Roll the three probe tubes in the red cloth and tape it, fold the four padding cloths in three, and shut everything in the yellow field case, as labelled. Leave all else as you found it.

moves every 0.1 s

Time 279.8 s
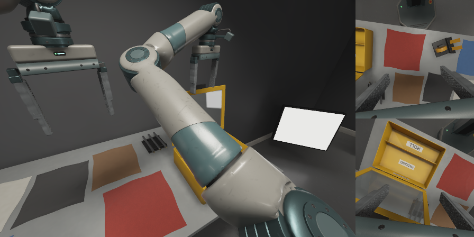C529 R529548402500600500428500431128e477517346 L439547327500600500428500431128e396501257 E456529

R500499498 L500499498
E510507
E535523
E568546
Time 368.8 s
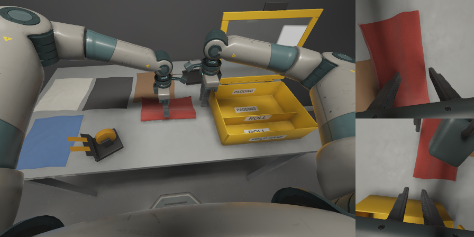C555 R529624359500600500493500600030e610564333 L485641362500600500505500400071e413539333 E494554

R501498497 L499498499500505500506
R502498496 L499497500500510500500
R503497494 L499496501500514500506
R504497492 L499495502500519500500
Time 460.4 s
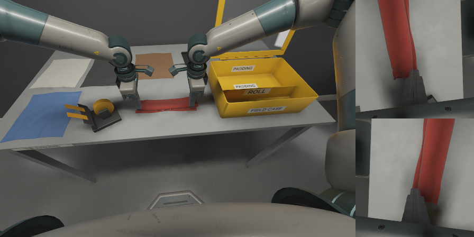C555 R516625356500600504492496600000e590519338 L455624352500600504509504401000e387517317 E494554

R493512499511500501500 L507512497511500501500
R495514499 L505514498
R497515499 L503515499
R499515500 L501516500502500500500
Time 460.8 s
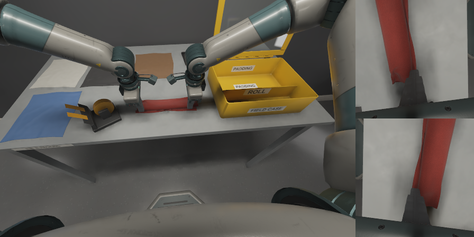C555 R514629356499599513492487599000e588520339 L457629352499599513509513401000e389518319 E494554

R500515500 L500515500
R500512499e496507503 L500512499
R500508499 L500508499e502505503
Le502502502
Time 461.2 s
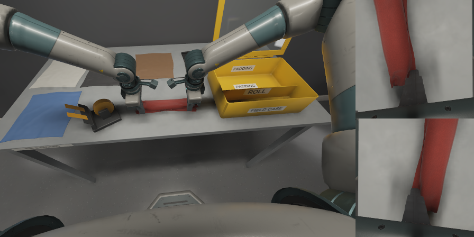C555 R514632356499599513492486599000e587522340 L457633352499599514509514401000e389521320 E494554

hold
hold
hold
hold
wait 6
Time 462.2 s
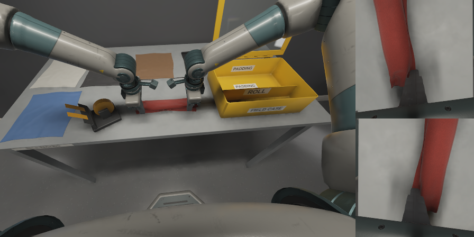C555 R514632357499599514492486599000e587522340 L457633352499599514509514401000e390520320 E494554

hold
hold
hold
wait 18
R500503500502500501510 L500502500502500500510e497507501
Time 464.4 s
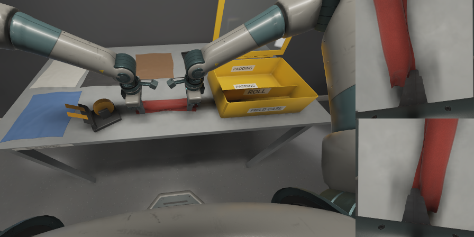C555 R514632357499599514492486599000e587522340 L457633352499599514509514401000e390520320 E494554

R500503501504500501509 L500502501503500500509e495510501
R500503502505500501500 L500502500504500500500
R500503501 L499502502504500500504
R500503503502500500504 L499502503502500500500
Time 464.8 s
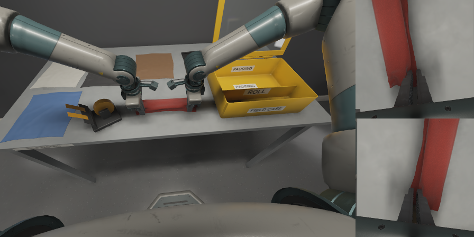C555 R514632357499599517492483598008e587522340 L457633353498599517509517402009e389522320 E494554

R500503504500500500509 L499503503499500500505
R500504503497500500500 L499503504497500500500
R500504503496500500505 L500503503495500499505
R500504504495500500500 L499503504496500499500
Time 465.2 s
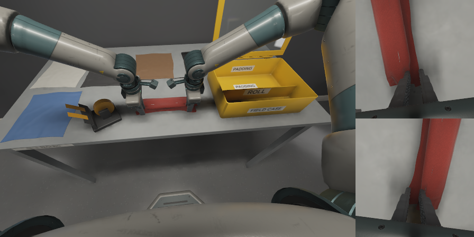C555 R514632358499599517492483598021e587522340 L457632354498599517509517402022e389522320 E494554

R501504504 L499503503496500499500
R501503504498500500500
R501503502499500500500 L500502502
hold
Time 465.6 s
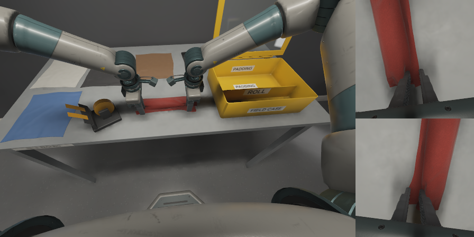C555 R513632359499599512491488599022e587523340 L457633355499599512509512401022e389523321 E494554

L500502501
hold
hold
R501503501503500500504 L500502501503500501504
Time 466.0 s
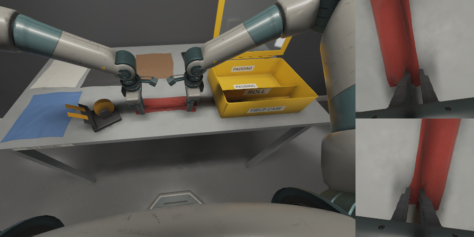C555 R513632359499599512491488599022e587523340 L457633355499599512509512401022e389523321 E494554

R501502502506500500508 L499501502506500501508
R501502502 L499501502
R501503502504500501504 L499502502504500500503
R501503503 L499502503
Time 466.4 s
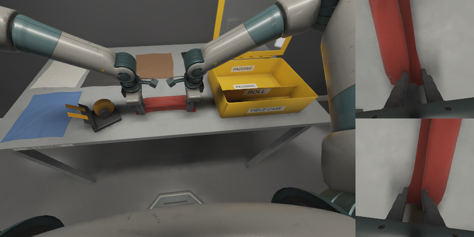C555 R513632360499599517491483598033e586522340 L457632355499599517509517402033e389522320 E494554

hold
L499502503
R501504502
hold
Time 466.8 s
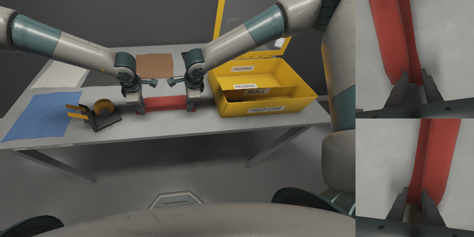C555 R513632360498599517491483598033e587522340 L457632356499599516509516402033e389522321 E494554

hold
R501504500501500500494 L500503501501500500494
R501504499501500500490 L500503500501500500490
R501502498 L500501499
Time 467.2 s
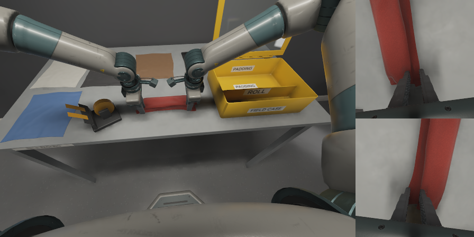C555 R513632360499599517491483598023e587522340 L457632356499599516509517402023e389523321 E494554

R501501497500500500500 L500500497
R502499496498501500500 L500498496498500500500
R502497495495501499500 L500496495495500500500
R502494495491500499500 L500493495491500499500
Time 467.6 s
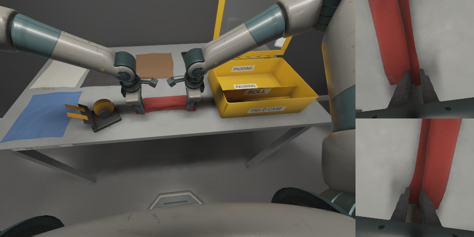C555 R514632359499599515492485598023e587522340 L457632355498599515509515402023e389522320 E494554

R501491495488500499500 L501490495489500499500
R500490495488500499500 L501489495488500498500
R500491496490500499500 L501491495490500499500e504500502
R500494497493500500500e497501501 L501494497493500499500
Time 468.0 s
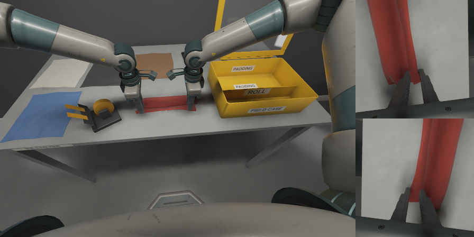C555 R514629358500600502491498600023e587522339 L457629353500600502509502400023e389522320 E494554

Re498499500
R500498498
hold
hold
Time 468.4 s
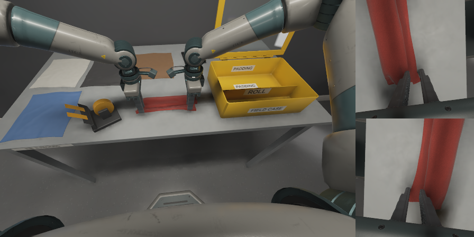C555 R514628358500600500492500600023e587521339 L457628353500600500509500400023e389521320 E494554

hold
R500502501501500500500 L500501500
R500504502502500500503 L500504502501500500497
R500508503 L500508503502500500500
R500510503502500500500 L500510503503500500500
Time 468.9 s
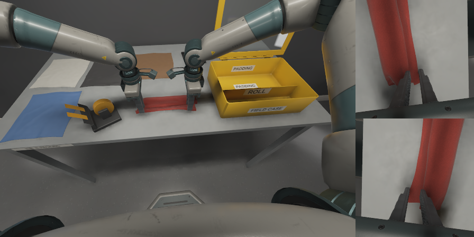C555 R514630358500600501492499600026e587522340 L457630354500600501509501400020e389522320 E494554

R500510502 L500511502
R500509501 L500509501
R500506499 L500507500
R500504499501500500496 L500504499500500500497
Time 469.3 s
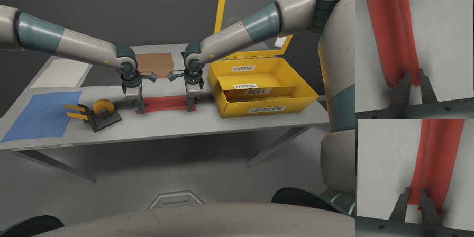C555 R514633359500600502492498600024e586524340 L457633355500600503509503400020e390524321 E494554

L500503499
R500503501500500500496 L500503500500500500496
R500503502 L499503501
R500502503500500500496 L499502502500500500497
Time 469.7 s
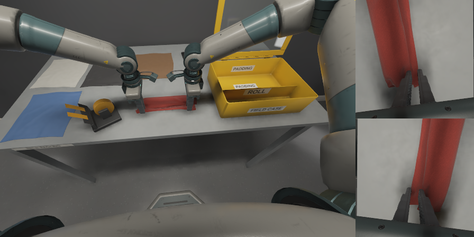C555 R514633360500600502492498600014e586524341 L457633355500600503509503400012e390524321 E494554

R500502503 L499502503
R500502503500500500496 L499502503500500500497
R500502503
R500502503500500500497 L500503502500500500497
